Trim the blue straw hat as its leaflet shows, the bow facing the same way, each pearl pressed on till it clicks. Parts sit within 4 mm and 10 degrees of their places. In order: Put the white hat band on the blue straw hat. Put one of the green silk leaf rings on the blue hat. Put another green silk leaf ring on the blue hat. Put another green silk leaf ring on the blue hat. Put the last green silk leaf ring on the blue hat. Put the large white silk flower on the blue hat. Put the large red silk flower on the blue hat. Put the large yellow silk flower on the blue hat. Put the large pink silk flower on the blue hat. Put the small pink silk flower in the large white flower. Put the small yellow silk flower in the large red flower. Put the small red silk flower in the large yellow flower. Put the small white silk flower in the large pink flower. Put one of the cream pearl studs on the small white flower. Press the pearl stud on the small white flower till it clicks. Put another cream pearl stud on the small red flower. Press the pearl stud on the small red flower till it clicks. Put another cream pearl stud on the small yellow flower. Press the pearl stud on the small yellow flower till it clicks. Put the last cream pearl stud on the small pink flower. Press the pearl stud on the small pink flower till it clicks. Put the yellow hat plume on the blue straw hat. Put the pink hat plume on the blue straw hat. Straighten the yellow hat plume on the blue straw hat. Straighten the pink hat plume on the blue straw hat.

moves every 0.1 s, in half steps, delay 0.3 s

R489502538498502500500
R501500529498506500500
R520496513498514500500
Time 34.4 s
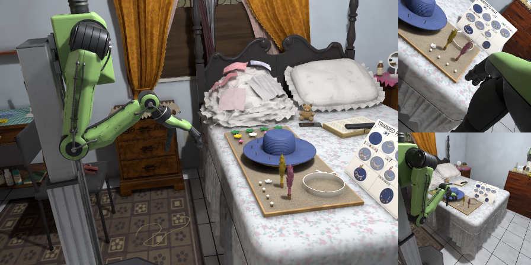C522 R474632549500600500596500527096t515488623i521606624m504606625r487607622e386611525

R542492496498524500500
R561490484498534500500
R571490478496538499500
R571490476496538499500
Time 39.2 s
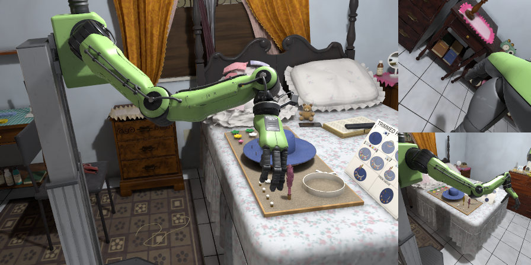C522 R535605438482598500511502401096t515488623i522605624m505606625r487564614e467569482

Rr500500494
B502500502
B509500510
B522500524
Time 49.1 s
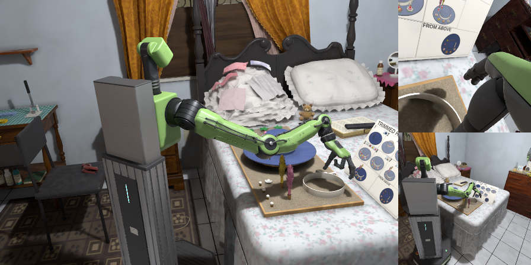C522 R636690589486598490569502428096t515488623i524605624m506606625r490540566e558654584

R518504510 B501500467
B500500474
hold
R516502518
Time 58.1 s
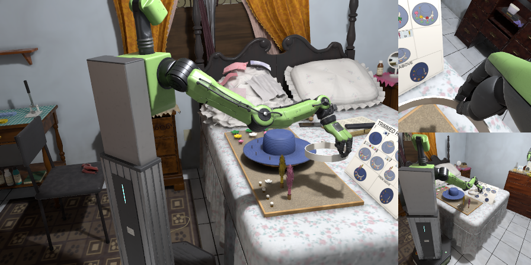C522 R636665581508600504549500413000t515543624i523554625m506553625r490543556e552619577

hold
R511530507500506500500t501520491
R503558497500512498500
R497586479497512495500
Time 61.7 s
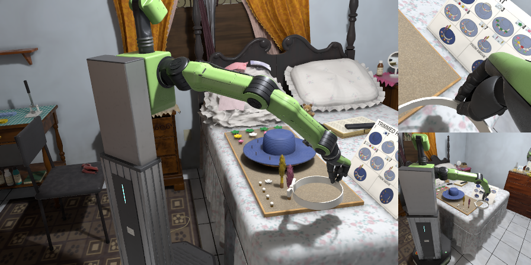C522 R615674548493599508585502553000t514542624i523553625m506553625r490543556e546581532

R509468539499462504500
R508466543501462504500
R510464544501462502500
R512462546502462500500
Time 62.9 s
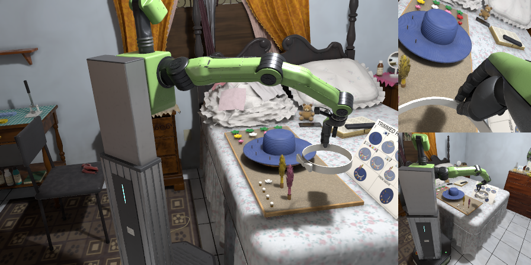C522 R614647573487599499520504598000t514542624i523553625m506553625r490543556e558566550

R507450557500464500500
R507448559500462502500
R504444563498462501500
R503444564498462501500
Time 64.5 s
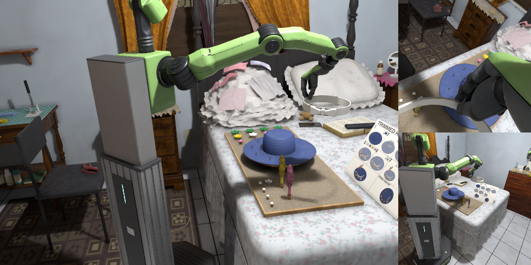C522 R606609606492599485444508582000t514542624i523553625m506553625r490543556e562546582

B495500535
R519504515500498500500 B494500549
B492500560
B491499569
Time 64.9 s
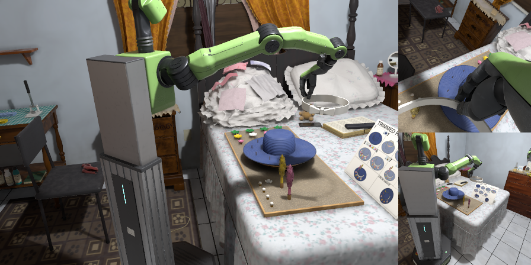C522 R605609611493599485441508581000t514542624i523553625m506553625r490543556e562546584

R519506517 B490499576
B489499579
B489499579
B489499578
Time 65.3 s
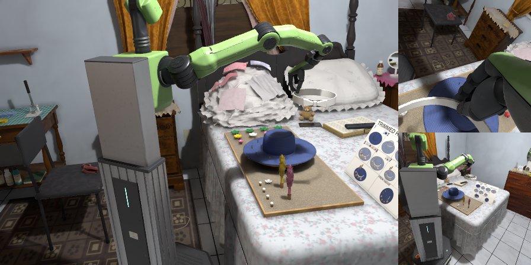C522 R599609638496599485428508569000t514542624i523553625m506553625r490543556e561546601

B490499572
B491499564
B493499554
R514504518 B495499542
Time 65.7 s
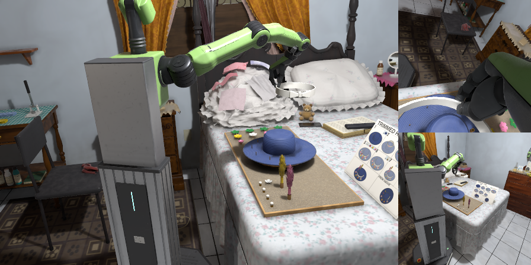C522 R583609670499599484414508551000t514542624i523553625m506553625r490543556e555546626

B496499528
R514506518 B498499513
R514506518
hold
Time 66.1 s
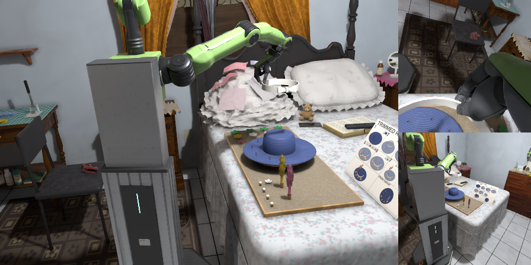C522 R570609688502599484408508538000t514542624i523553625m506553625r490543556e547546642

hold
hold
hold
R510506521 B500500500
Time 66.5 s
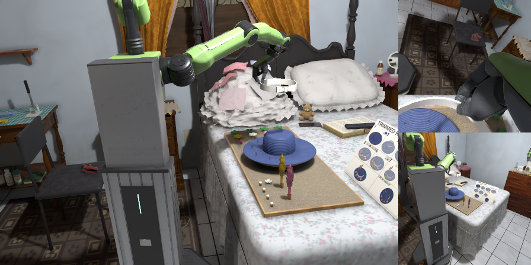C522 R569609689502599484407508537000t514542624i523553625m506553625r490543556e546546644

R511514521e503508497
R511524521e503520497
R511534521e503532497
R511544521e503540497
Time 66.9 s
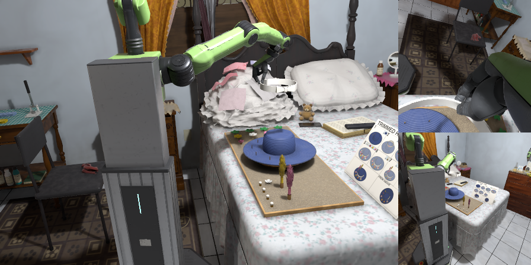C522 R569610689502599484407508537000t514542624i523553625m506553625r490543556e546546644

R511554521e503546497
R511562521e503550497
R511560521e503550497
R511554521e503548497
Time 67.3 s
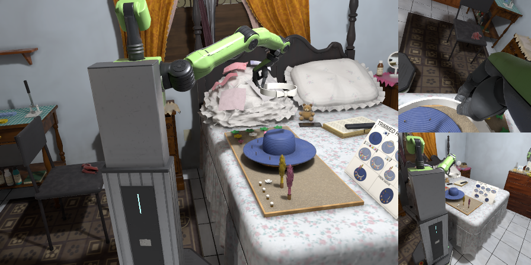C522 R569616689502599484407508537000t514542624i523553625m506553625r490543556e546551644

R510552521e503546497
R510548521e503544497
R510548519e503544497
R512546519e503544497
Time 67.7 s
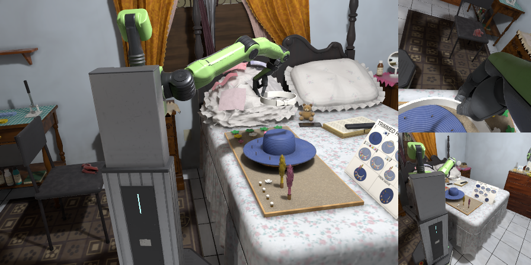C522 R569627689502599484407508537000t514542624i523553625m506553625r490543556e546561644

R512548519e503544497
R510550521e503544497
R510550521e503544497
R510548521e503544497
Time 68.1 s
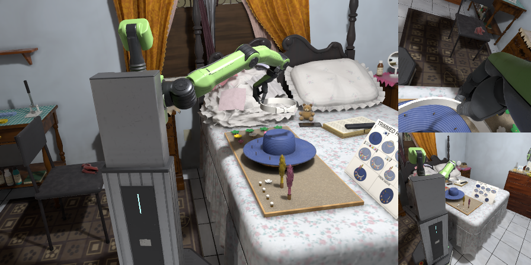C522 R569636689502599484407508537000t514542624i523553625m506553625r490543556e546571644

R510548519e503544497
R510548519e503544497
R510550519e503544497
R510548519e503544497
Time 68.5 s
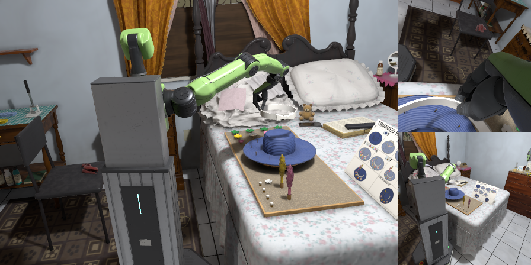C522 R569645689502599484407508537000t514542624i523553625m506553625r490543556e546580644

R510550519e503544497
R510548519e503544497
R510548519e503544497
R510540519e501542496
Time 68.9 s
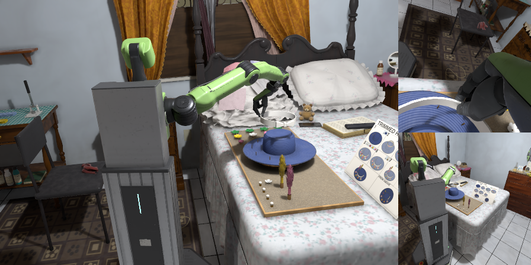C522 R569654689502599484407508537000t514542624i523553625m506553625r490543556e546589644

R510530519e501536496
R508518518
hold
hold
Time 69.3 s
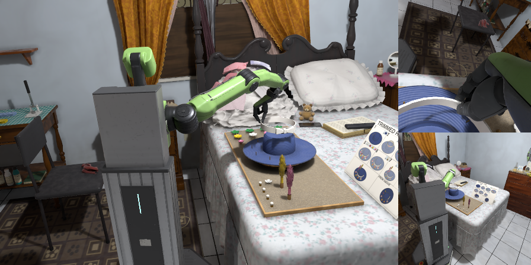C522 R569663689502599484407508537000t514542624i523553625m506553625r490543556e546598644

hold
hold
R512524517499500498500
R512542517499502498500
R512554519499502496500
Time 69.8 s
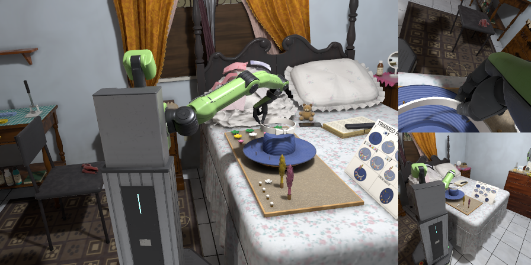C522 R569663689502599484407508537000t514542624i523553625m506553625r490543556e546600644

R510554517499502496500
R510548517499502496500
R511540515499502498500
R510526517
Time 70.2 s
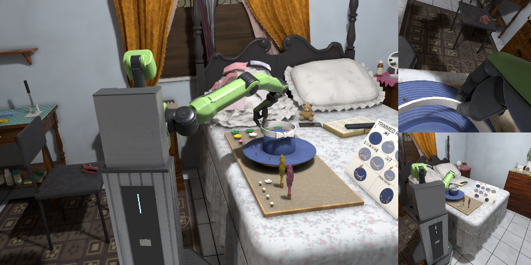C522 R570669689504599483408510538000t514542624i523553625m506553625r490543556e547602644

hold
R508508518500500500500
hold
Rt501515494i499493497m499492496
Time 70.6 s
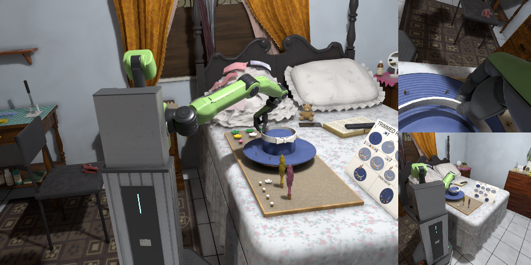C522 R570676689505598483409512539000t514542624i523553625m506553625r490543556e547604645

Rt500505498i500498499m500497499
Rt500499500i500501500m500501500
Rt500498500i500503500m500502500
Rt500498500i500504500m500504500
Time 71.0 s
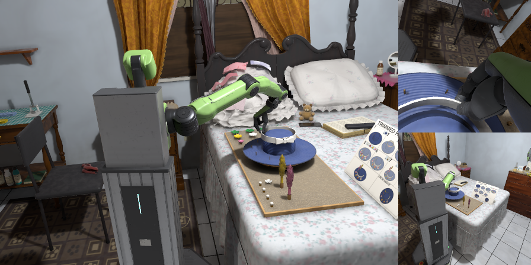C522 R570676689506598483409512539000t514542624i523553625m506553625r490543556e547604645

Rt500497499i500504500m500505500
Rt500494499i500504500m500505500r500498504
Rr500497506
Rt501496500i500502500r500497507
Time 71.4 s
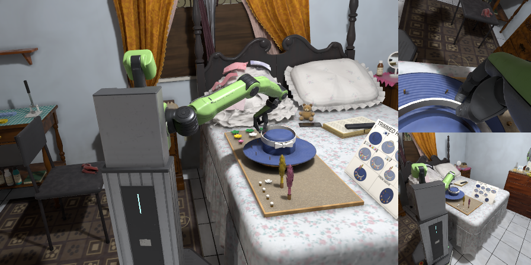C522 R570676689506598483409512539001t514539625i523555625m506555625r490543556e547604645

Rr500499506
R510506517
R515504514500504500500r500501503
R522504511500508500500
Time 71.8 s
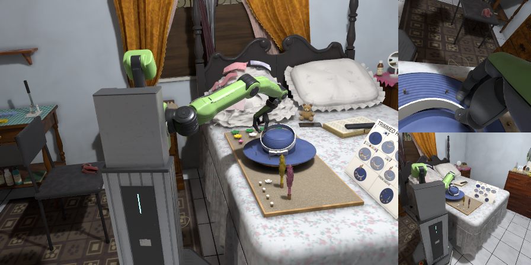C522 R570676689506598483409512539012t514533624i523559625m506560625r490540561e547604645

R527502508500510500500
R527502508500510500500
R524500510t500497501
R520496511498500500500
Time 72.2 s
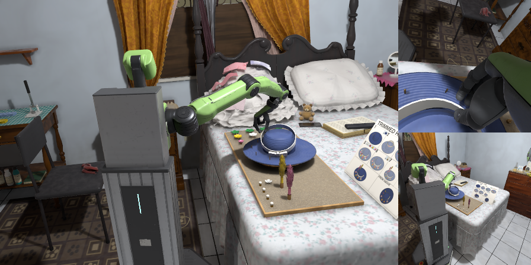C522 R571676689505598483410512541011t515534624i523560625m506560625r490540566e547604644

R515492514498492500500
R511488515500486500500
R509488514500482500500t500501500
R511488515500482500500
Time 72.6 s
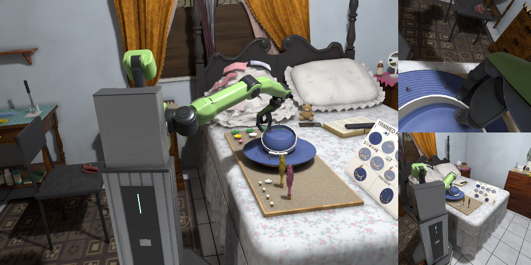C522 R574674687504598482411512545012t515533624i523560625m506560625r490540566e548605643

R510496517500488500500
R508502516
R509504514
hold
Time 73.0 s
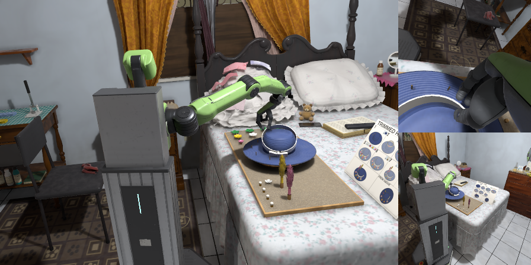C522 R575671687507598483407512535012t515533624i523560625m506560625r490540566e547605645

hold
R511498515e503494497
R511484515e503482497
R508468516e503466497
R508456516e500458498
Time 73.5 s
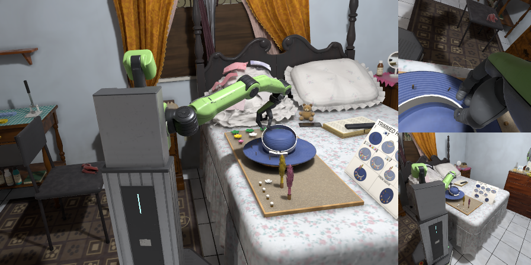C522 R574670687507598483406512533012t515534624i523560625m506560625r490540566e547605646

R508452516e500454498
R509456514e503456497
R509460514e503456497
R511460515e503456497
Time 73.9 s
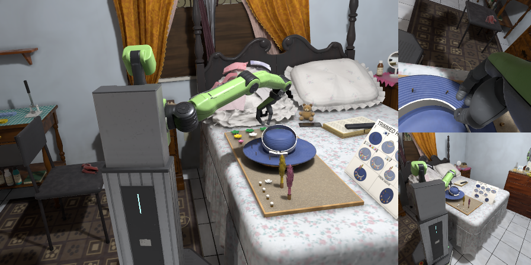C522 R575663687507598483406512533012t515534624i523560625m506560625r490540566e547599646

R510460517e503456497
R510460517e503456497
R508460516e503456497
R510460517e503456497
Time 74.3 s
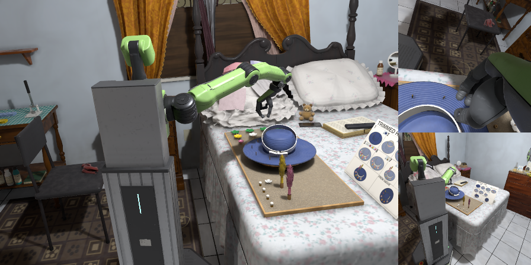C522 R574653687507598483406512533012t515534624i523560625m506560625r490540566e547589646

R510466517e503458497
R510478517e503466497
hold
hold
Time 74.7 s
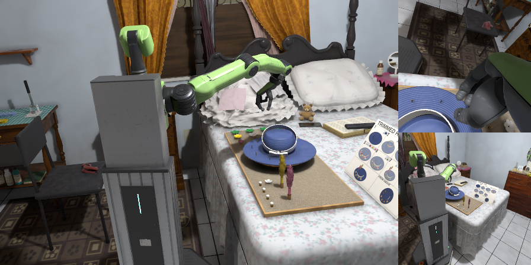C522 R574644687507598483406512533012t515534624i523560625m506560625r490540566e547580646

hold
hold
hold
R512498517500506500500t500494500i500506500m500506500
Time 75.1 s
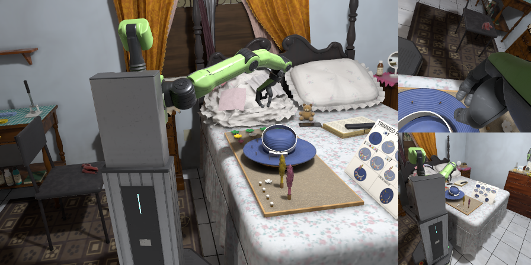C522 R574641687507598483406512533012t515534624i523560625m506560625r490540566e547575646

R514492518500516502500t500493500i500507500m500507500
R519494517500526502500
R521500517500532502500
R523506518501534502500
